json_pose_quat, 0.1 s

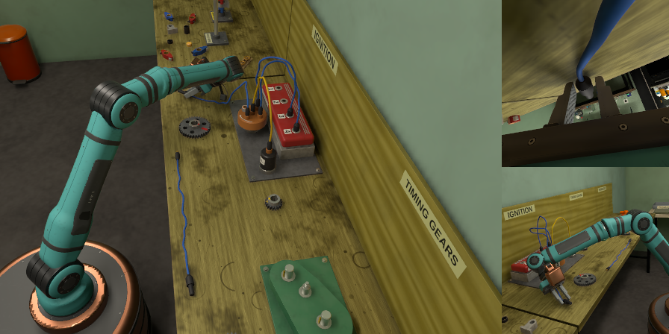R 569 642 849, -76 24 -61, -39 -91 13, 28. Camera 513 -836 1884, 16 69 -71, 98 -19 3
{"arm": {"position": [0.569, 0.642, 0.849], "rotation": [0.032, -0.872, 0.209, 0.442], "gripper": 0.028}}

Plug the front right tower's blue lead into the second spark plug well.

{"arm": {"position": [0.570, 0.642, 0.850], "gripper": 0.000}}
